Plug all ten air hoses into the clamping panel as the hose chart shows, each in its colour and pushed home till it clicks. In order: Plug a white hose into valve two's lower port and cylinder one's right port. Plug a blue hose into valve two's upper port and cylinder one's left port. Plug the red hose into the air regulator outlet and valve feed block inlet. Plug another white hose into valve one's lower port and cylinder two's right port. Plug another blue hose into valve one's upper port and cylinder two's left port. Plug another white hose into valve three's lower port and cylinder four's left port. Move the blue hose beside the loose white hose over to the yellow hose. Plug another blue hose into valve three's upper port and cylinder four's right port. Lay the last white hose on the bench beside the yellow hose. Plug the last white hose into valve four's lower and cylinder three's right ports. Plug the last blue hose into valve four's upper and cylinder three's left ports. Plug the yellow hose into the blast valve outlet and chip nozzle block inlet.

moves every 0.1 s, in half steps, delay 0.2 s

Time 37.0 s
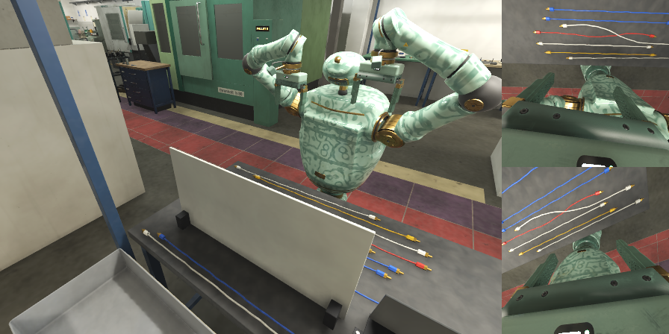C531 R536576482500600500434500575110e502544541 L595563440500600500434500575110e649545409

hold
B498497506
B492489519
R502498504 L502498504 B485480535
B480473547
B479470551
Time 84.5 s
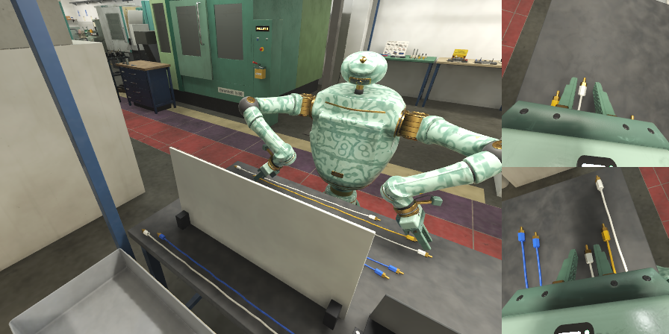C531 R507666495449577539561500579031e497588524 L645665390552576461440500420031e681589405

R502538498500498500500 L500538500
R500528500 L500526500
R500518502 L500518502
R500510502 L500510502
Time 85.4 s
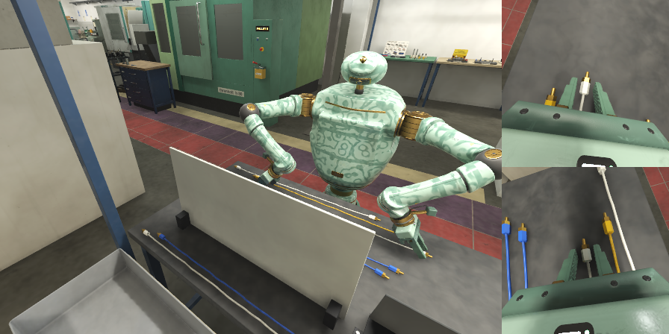C531 R507676495449577539560500580031e498595522 L645675390552576461440500420031e679595404

hold
hold
R498502500
hold
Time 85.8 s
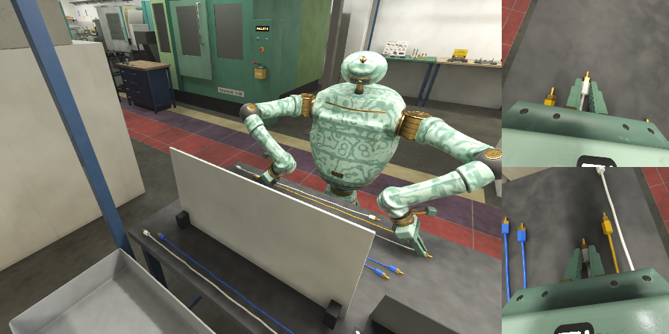C531 R507676495449576539560500580015e498595521 L645675389551576461440500420015e679595404

hold
R500488500 L500478504
R502472498 L498454506
R504454500 L492426508500502500500
R506442500 L486408512500504500500
R506432498500498500500 L470404516500510500500
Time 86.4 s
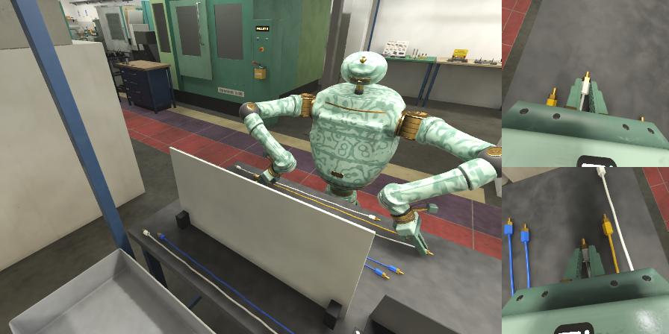C531 R507672495449577538560500580015e498591522 L644668390551577461439500420015e680589405

R504426494500496500500e502450512 L454408518500516498500
R500424492502490500500e504448512 L442410521500522498500e466450504
R498424490502486500500e508446512 L436414523500526500500e464450508
R496424486500482500500e508444516 L432422525500528500500e458448510
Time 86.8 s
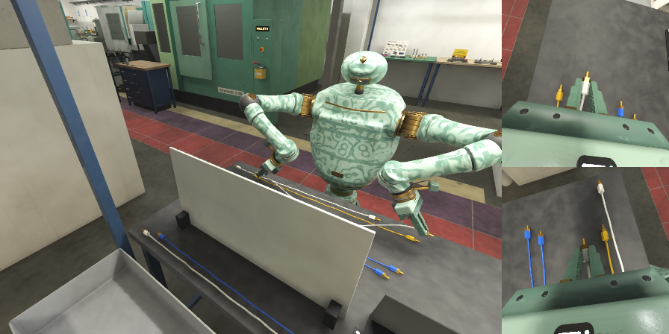C531 R508657494448577537558500582015e498580525 L637648394547576456432500427015e677577406

R494424484500480502500e512444516 L426426527500530500500
R492426484500478502500 L420434529500532500500
R492428482500476500500 L416444531500532500500
R492434480500476500500 L410454533500534500500
